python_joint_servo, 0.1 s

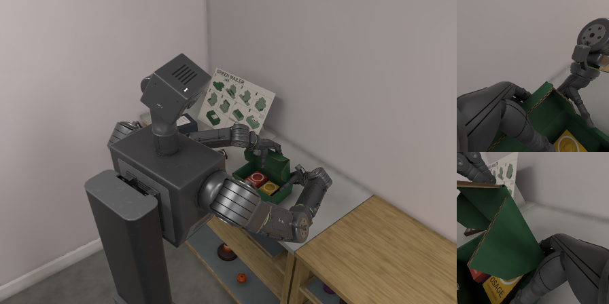R joints 38 12 -23 58 69 -67 2, 588 -58 63, -37 66 -66, 92 35 -17, 81, tips 13 -11 103, 18 88 105, 3 90 106, -10 90 102, -24 88 86. L joints 49 24 -60 104 21 -69 53, 561 -4 176, 18 -18 -97, -94 25 -23, 81, tips 12 7 104, 18 -87 105, 3 -85 105, -10 -86 102, -23 -85 87. Torso joints 833. Base. Camera -428 -602 1053, 62 52 -59, 64 -77 0
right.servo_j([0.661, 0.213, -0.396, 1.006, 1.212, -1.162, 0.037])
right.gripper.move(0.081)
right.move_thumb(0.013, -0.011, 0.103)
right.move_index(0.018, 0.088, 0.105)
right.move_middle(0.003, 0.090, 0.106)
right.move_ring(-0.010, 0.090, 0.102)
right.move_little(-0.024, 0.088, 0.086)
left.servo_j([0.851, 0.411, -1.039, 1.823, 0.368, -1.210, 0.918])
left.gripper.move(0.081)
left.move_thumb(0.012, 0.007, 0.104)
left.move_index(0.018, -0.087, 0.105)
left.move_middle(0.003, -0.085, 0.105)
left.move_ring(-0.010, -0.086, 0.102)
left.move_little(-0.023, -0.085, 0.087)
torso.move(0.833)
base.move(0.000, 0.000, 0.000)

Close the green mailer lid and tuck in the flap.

right.servo_j([0.650, 0.211, -0.391, 1.003, 1.216, -1.144, 0.009])
right.gripper.move(0.072)
right.move_thumb(-0.002, 0.001, 0.104)
right.move_index(0.018, 0.089, 0.105)
left.servo_j([0.827, 0.432, -1.046, 1.909, 0.425, -1.310, 0.944])
left.gripper.move(0.080)
left.move_thumb(0.012, 0.007, 0.105)
left.move_index(0.018, -0.085, 0.106)
left.move_middle(0.003, -0.086, 0.105)
left.move_ring(-0.010, -0.085, 0.102)
